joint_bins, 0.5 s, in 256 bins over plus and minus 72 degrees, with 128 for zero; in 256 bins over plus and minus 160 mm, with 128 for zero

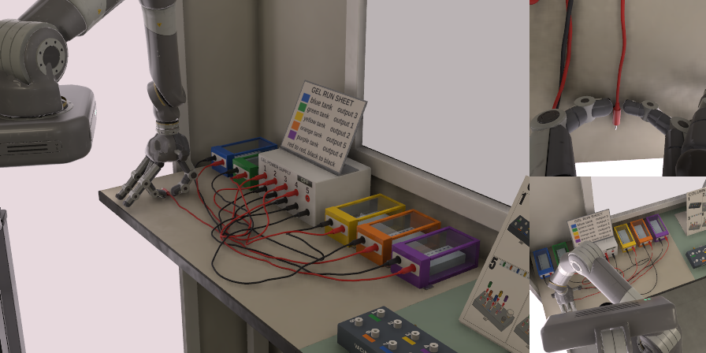R joints -51 64 12 98 -32 27 -128, 306 462 784, -4 -2 -100, -93 -37 4, 14, tips 0 -19 157, 30 125 157, 0 17 160, -30 122 159. Torso joints 888. Base. Camera 293 -1493 1590, 13 92 -36, 99 -14 -1

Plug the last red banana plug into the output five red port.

128 128 128 128 128 128 128 0 128 131 128 128 128 128 128 123 128 128 128 128 128 128 128 128
